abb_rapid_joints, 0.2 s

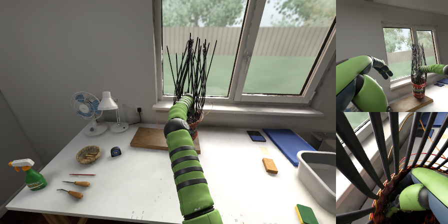R joints 11 59 -74 49 45 46 77, 735 -801 257, 69 0 -73, -40 -83 -38, 0, tips 14 36 147, 17 49 138, 6 35 81. L joints 15 31 21 63 50 78 -65, 666 148 559, -15 -72 -68, -42 67 -61, 118, tips 15 27 141, 23 -110 144, 6 -110 144. Torso joints 577. Head -40 29. Camera 44 -60 837, 67 -56 -49, -64 -77 0
T_ROB_R: MoveAbsJ [11.0,58.6,-73.5,48.9,45.1,46.0,77.4], vmax, fine, tool0;
T_ROB_R: g_MoveTo 0.0;
T_ROB_R: Set_thumb [14.2,35.5,146.9];
T_ROB_R: Set_index [16.7,48.8,137.6];
T_ROB_R: Set_middle [6.4,35.1,81.0];
T_ROB_L: MoveAbsJ [15.1,30.7,20.6,63.5,49.6,77.9,-65.2], vmax, fine, tool0;
T_ROB_L: g_MoveTo 118.1;
T_ROB_L: Set_thumb [15.1,27.5,140.9];
T_ROB_L: Set_index [23.1,-110.2,143.8];
T_ROB_L: Set_middle [6.1,-110.3,143.7];
Set_torso [576.9];
Set_head [-40.1,29.0];

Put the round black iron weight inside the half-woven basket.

T_ROB_R: MoveAbsJ [9.8,54.6,-70.9,51.7,48.3,39.4,73.5], vmax, fine, tool0;
T_ROB_R: g_MoveTo 11.0;
T_ROB_R: Set_thumb [15.0,17.1,146.0];
T_ROB_R: Set_index [14.7,63.1,143.8];
T_ROB_R: Set_middle [6.4,33.6,80.6];
T_ROB_L: MoveAbsJ [15.2,30.7,20.6,63.5,49.6,77.9,-65.2], vmax, fine, tool0;
